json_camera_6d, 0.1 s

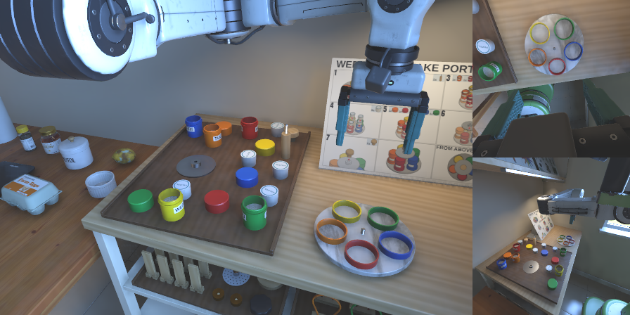R 227 -29 548, 5 84 54, 94 14 -30, 94. Base. Camera 531, -5 -84 -54
{"arm": {"position": [0.227, -0.029, 0.548], "rotation": [0.332, -0.520, 0.787, 0.942, 0.141, -0.305], "gripper": 0.094}, "base": [0.000, 0.000, 0.000]}

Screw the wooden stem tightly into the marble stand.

{"arm": {"position": [0.229, -0.011, 0.560], "rotation": [0.332, -0.520, 0.787, 0.942, 0.140, -0.305], "gripper": 0.094}, "base": [0.000, 0.000, 0.000]}
